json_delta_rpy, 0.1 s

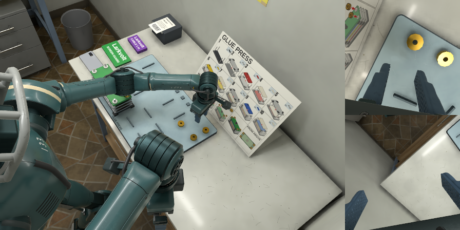R 404 -102 437, 0 0 -100, 0 100 0, 110. L 596 330 75, 0 0 -100, -70 -71 0, 38. Base. Camera 394 -297 1054, 7 54 -84, 100 -8 4

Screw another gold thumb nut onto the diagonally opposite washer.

{"left": {"position": {"x": -6.4, "y": -0.4, "z": 0.0}, "rotation": {"roll": 0.0, "pitch": 0.0, "yaw": 4.9}}}
